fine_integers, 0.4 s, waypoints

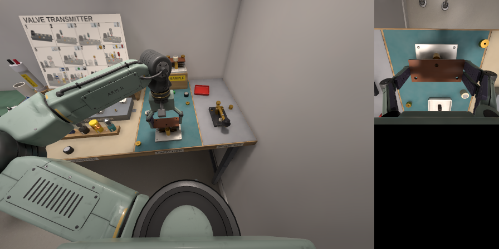R 587 84 76, -1 0 -100, -10 100 0, 107. Base. Camera 233 -1 483, 64 -1 -76, -1 -100 0
58705,8423,7582,1562,-31319,-46,10674,0,0,0

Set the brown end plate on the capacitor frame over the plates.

58716,8421,6569,1556,-31328,-54,9297,-12,14,0
